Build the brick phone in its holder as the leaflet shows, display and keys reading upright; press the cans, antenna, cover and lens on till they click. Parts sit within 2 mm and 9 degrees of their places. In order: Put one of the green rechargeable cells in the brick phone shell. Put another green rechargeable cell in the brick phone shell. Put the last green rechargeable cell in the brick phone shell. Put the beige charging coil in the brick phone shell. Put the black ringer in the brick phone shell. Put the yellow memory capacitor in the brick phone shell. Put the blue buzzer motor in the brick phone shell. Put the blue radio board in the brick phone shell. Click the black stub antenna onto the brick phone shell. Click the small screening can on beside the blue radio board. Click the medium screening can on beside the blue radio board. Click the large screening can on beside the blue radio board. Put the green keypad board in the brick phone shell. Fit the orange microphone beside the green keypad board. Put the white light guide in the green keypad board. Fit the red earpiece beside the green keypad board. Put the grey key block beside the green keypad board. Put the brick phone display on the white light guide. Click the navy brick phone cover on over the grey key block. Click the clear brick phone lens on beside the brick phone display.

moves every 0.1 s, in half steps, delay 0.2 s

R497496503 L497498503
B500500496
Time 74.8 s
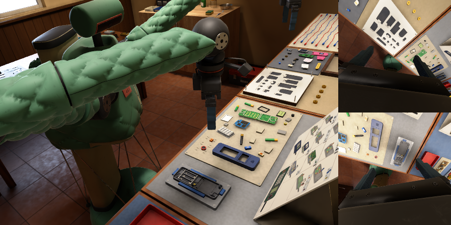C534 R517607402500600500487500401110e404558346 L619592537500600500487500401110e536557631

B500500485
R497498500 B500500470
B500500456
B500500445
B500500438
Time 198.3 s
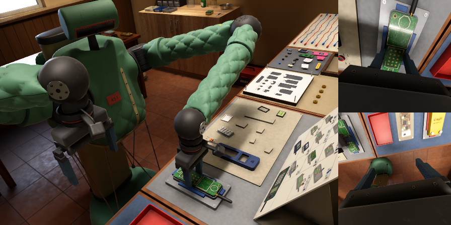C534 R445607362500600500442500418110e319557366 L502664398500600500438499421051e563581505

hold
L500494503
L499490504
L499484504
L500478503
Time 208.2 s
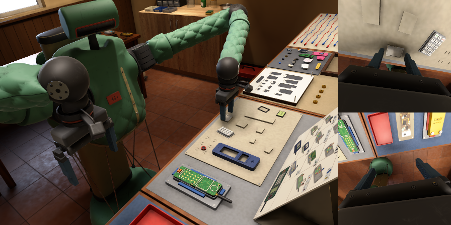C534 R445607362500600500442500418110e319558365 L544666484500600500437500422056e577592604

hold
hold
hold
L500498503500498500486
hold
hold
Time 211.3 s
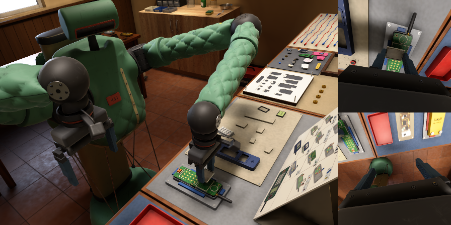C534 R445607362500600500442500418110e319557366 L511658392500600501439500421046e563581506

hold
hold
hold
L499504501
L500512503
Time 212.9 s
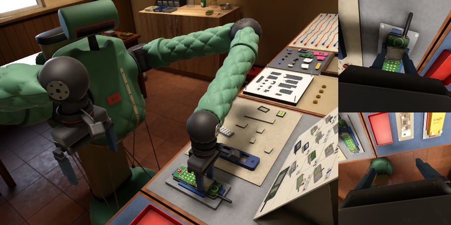C534 R445607362500600500442500418110e319557366 L510662391500600501439500421049e563584504

hold
hold
L499494501
L499492501
L499486504
L499480504
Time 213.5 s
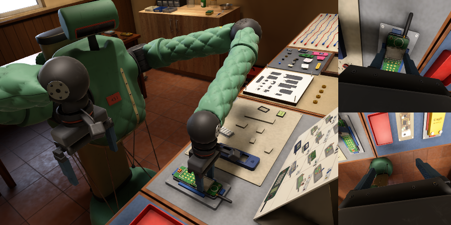C534 R445607362500600500442500418110e319557366 L510662391499600501439500421051e563583504

L501472517500500500478e499488504
L503468541
L505468575
L506474606
L509484624e533488595
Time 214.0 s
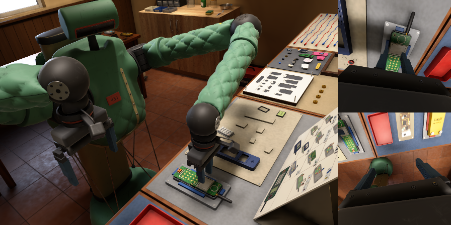C534 R445607362500600500442500418110e319557366 L511656397500600501439500421029e566579512

L508498631500500500500e532494599
L507512620e530506592
L505524599500500500500e525516574
L504532576e518520554
L504530547
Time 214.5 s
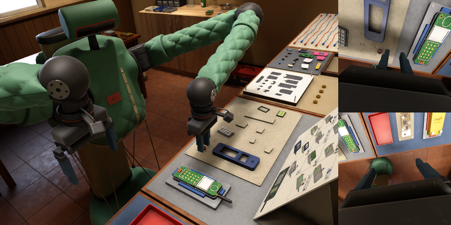C534 R445606362500600500442500418110e319558366 L513655426500600500439500421029e574576535

L501520525
L499508510
hold
hold
hold
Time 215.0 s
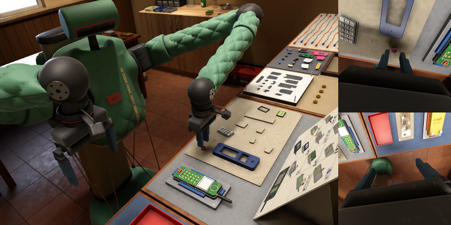C534 R445607362500600500442500418110e319558365 L514662438500600500439500421029e577579544

L500514503
L500528503
L500528503
L499516501
L497506503
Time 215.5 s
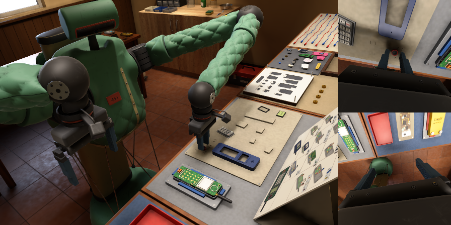C534 R445607362500600500442500418110e319558366 L514666438500600500439500421029e577582543

hold
hold
hold
L500498503500500500487
hold
hold
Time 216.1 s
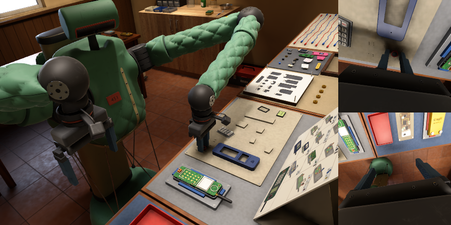C534 R445607362500600500442500418110e319558366 L514668438500600500439500421029e577583543

hold
L499496501
L499490501500502500497
L500484503
L500474503
L500466500e496484499
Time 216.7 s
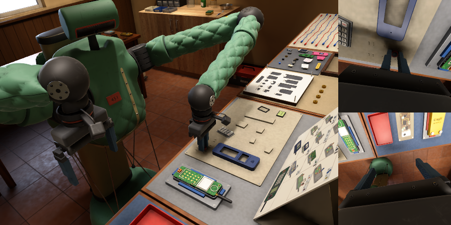C534 R445607362500600500442500418110e319558366 L514667438500600500438500421018e577582543

L501464482
L501464460
L502466432
L506468408499498499500
L505478396e475500409
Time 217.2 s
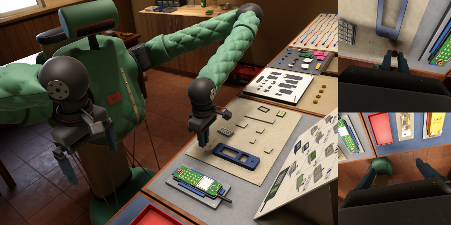C534 R445607362500600500442500418110e319558365 L514659433500600500438500421018e576578540

L505486396e472504406
L505492396e472512406
L505498399e470520408
L504506409e470526414
L505512426e474526428
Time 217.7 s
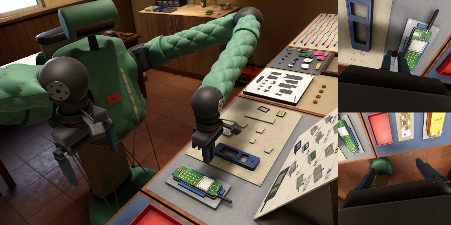C534 R445607362500600500442500418110e319557366 L515654405500600500439500421018e568578518

L505514447
L501514469
L499506489
hold
L500496503
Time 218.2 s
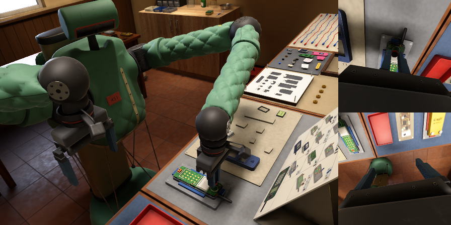C534 R445607362500600500442500418110e319557366 L516658387500600500439500421018e563582503

hold
L499500501
L499506501501500501500
L497512503
L499510504
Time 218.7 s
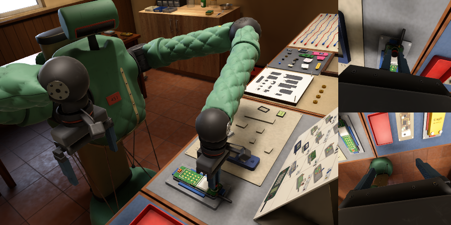C534 R445607362500600500442500418110e319557366 L516658386500600500439500421018e562583502

L500506503499500501500
L500506503
L500506503
hold
hold
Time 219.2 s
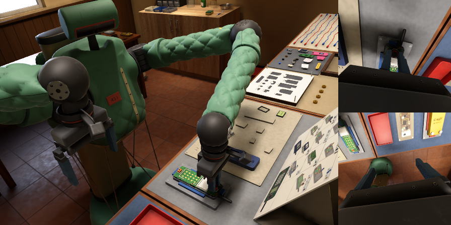C534 R445607362500600500442500418110e319557366 L516662386499600500439500421018e563585502

L497498503
hold
hold
hold
L500496503500500500505
hold
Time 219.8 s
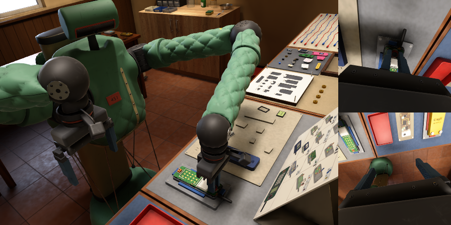C534 R445607362500600500442500418110e319557366 L516662386499600500439500421018e563585502

hold
hold
L500496503
L500492503
L500486503
L500482503
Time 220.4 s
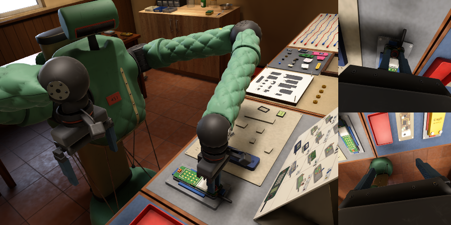C534 R445607362500600500442500418110e319557366 L516662386499600500439500421023e563585502

L504476517500502500520
L510472542500504500500
L519472574499506499500e524486557
L529476605499508499500e535488586
L535480622500510500500e539494603
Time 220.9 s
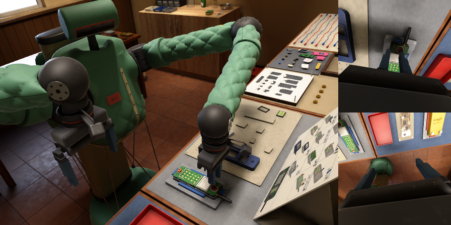C534 R445607362500600500442500418110e319557366 L518657392499600500437500422036e565583506

L536486624501512501500e536500606
L534492623501512501500e533506609
L536498624500510500500e529510613
L534504623500510500500e524516614
L534508623500510500500e518518617
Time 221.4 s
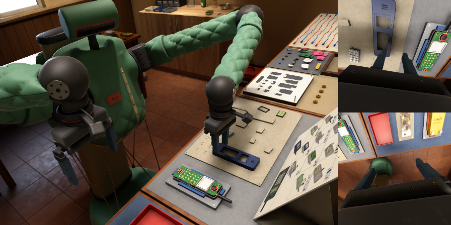C534 R445607362500600500442500418110e319558366 L528653424500600500430500429043e575579537

L534514617503510500500
L527518601503510500500
L521522575
L514522550500504500500
L507516528e501510520
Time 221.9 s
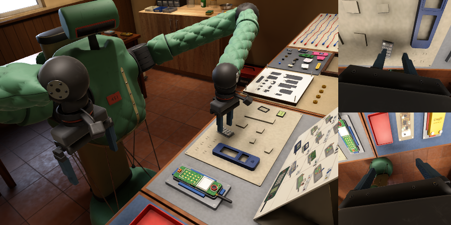C534 R445607362500600500442500418110e318558365 L537658456500600500424500436043e580585573

hold
hold
hold
hold
L500516503
